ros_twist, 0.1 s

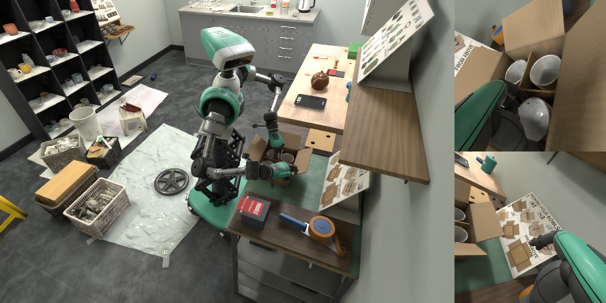R 420 -474 1089, 29 20 -94, 74 58 35, 96, tips 15 -12 123, 24 105 125, 6 106 125, -10 40 66, -21 39 60. L 367 -125 905, 0 0 -100, -45 89 0, 45, tips 16 -6 124, 16 -87 126, 6 -45 63, -11 -43 56, -22 -41 51. Base. Camera 360 -1239 1930, -17 72 -67, 98 20 -4

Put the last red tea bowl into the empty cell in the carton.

right_twist: {linear: {x: 0.000, y: 0.000, z: 0.000}, angular: {x: 0.00, y: 0.00, z: 0.00}}
right_gripper: {position: 0.096}
right_thumb: {thumb_x: 0.000, thumb_y: 0.000, thumb_z: 0.000}
right_index: {index_x: 0.000, index_y: 0.000, index_z: 0.000}
right_middle: {middle_x: 0.000, middle_y: 0.000, middle_z: 0.000}
right_ring: {ring_x: 0.000, ring_y: 0.000, ring_z: 0.000}
right_little: {little_x: 0.000, little_y: 0.000, little_z: 0.000}
left_twist: {linear: {x: 0.000, y: -0.002, z: -0.006}, angular: {x: 0.00, y: 0.00, z: 0.00}}
left_gripper: {position: 0.031}
left_thumb: {thumb_x: 0.000, thumb_y: 0.065, thumb_z: 0.000}
left_index: {index_x: 0.004, index_y: -0.065, index_z: 0.000}
left_middle: {middle_x: 0.000, middle_y: 0.000, middle_z: 0.000}
left_ring: {ring_x: 0.000, ring_y: 0.000, ring_z: 0.000}
left_little: {little_x: 0.000, little_y: 0.000, little_z: 0.000}
cmd_vel: {linear: {x: 0.000, y: 0.000}, angular: {z: 0.00}}
